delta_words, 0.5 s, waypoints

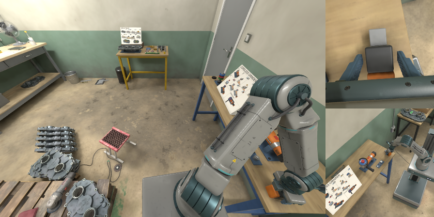R 569 667 100, 31 95 -5, -18 0 -98, 66. Base. Camera 703, 0 70 72, 100 0 0

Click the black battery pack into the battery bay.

R right 3 down 12 near 1 tipaway 0 B500500500
